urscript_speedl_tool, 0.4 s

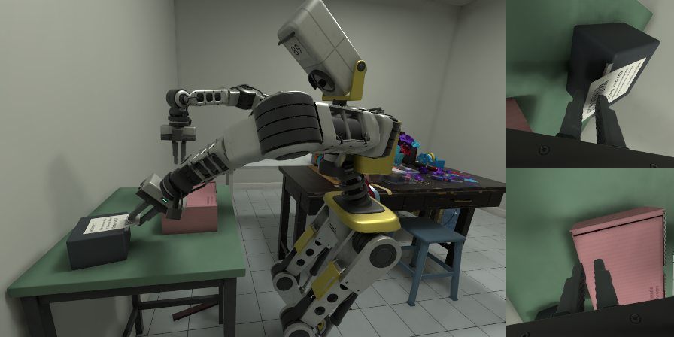R -250 194 785, -3 100 -1, 99 3 17, 13. L -285 287 535, -75 66 5, -65 -71 -28, 15. Base. Camera 1169, 1 26 96, 100 -4 0

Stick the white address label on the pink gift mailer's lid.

speedl(in_tool([0.000, 0.000, 0.000, 0.00, 0.00, 0.00]), a=5) # right
rq_move(226) # right
speedl(in_tool([0.000, -0.001, -0.001, 0.00, 0.00, 0.00]), a=5) # left
rq_move(233) # left
set_base([0.000, 0.000, 0.000])
